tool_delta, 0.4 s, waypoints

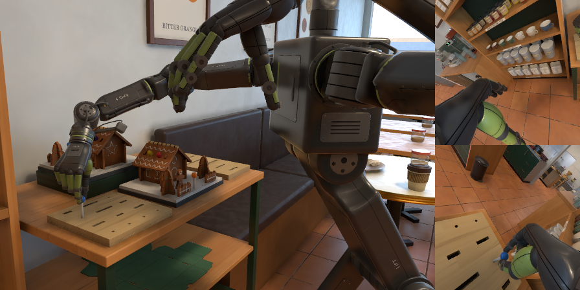R -344 355 916, 1 100 1, -4 1 -100, 6, tips 15 31 124, 15 60 126, 7 44 64, -10 41 57, -22 41 52. L 13 49 466, 0 100 0, 99 0 13, 96, tips 15 12 123, 21 -106 124, 4 -106 125, -13 -107 122, -28 -104 102. Base. Camera 1236, 1 22 97, 100 -2 0

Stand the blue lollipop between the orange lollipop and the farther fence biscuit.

R501498468500500500494t501510497i501490497m500500499r500501500l501500500 L500500500500500500500 B500500500
